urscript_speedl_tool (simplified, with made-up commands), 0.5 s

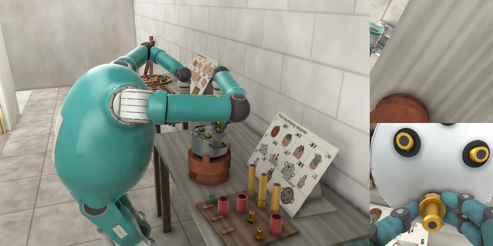R 143 537 1301, 0 100 0, -50 0 87, 22, tips 0 -21 145, 12 19 146, -12 18 146. L -11 579 1503, 0 100 2, 67 -1 74, 126, tips 0 95 132, 12 -93 134, -12 -93 134. Base. Camera 769, -1 37 93, 100 2 0

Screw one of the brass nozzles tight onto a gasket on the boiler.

right: speedl(in_tool([0.001, 0.001, 0.001, 0.00, 0.00, 1.67]), a=5)
right: rq_move(241)
right: set_thumb([0.000, 0.000, 0.000])
right: set_index([0.000, 0.000, 0.000])
right: set_middle([0.000, 0.000, 0.000])
left: speedl(in_tool([0.000, 0.000, 0.000, 0.00, 0.00, 0.00]), a=5)
left: rq_move(0)
left: set_thumb([0.000, 0.000, 0.000])
left: set_index([0.000, 0.000, 0.000])
left: set_middle([0.000, 0.000, 0.000])
set_base([0.000, 0.000, 0.000])
